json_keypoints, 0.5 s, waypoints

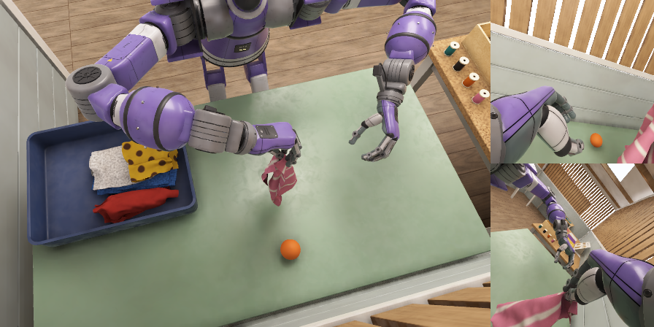R 502 -16 355, 21 29 -94, -11 96 27, 0, tips 15 40 125, 24 49 125, 4 51 125, -13 47 122. L 494 210 250, 28 -76 -59, -96 -19 -21, 40, tips 15 -19 124, 21 -74 125, 4 -74 125, -13 -74 122. Base. Camera 766 -178 1040, -36 10 -93, 24 97 1
{"right": {"points": [476.8, -50.2, 467.0, 502.9, -25.4, 352.1, 500.7, -6.3, 357.5], "thumb": [14.6, 40.4, 125.1], "index": [24.3, 48.8, 125.3], "middle": [4.2, 51.2, 125.2], "ring": [-12.9, 46.6, 121.5]}, "left": {"points": [460.0, 301.2, 320.4, 465.0, 204.4, 243.5, 522.7, 216.0, 256.2], "thumb": [14.7, -19.0, 124.1], "index": [20.7, -74.3, 125.0], "middle": [4.4, -74.0, 125.1], "ring": [-12.9, -74.4, 122.0]}, "base": [0.0, 0.0, 0.000]}

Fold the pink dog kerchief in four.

{"right": {"points": [473.1, -85.8, 500.9, 508.9, -52.2, 390.9, 507.3, -33.3, 398.1], "thumb": [18.2, 69.5, 111.8], "index": [19.0, 34.2, 118.7], "middle": [4.9, 43.2, 121.1], "ring": [-12.9, 47.4, 121.5]}, "left": {"points": [452.6, 300.6, 262.2, 447.1, 188.0, 211.3, 506.0, 199.8, 214.3], "thumb": [14.1, -18.4, 124.1], "index": [20.7, -74.4, 124.9], "middle": [3.6, -74.8, 125.8], "ring": [-13.0, -74.5, 122.0]}}
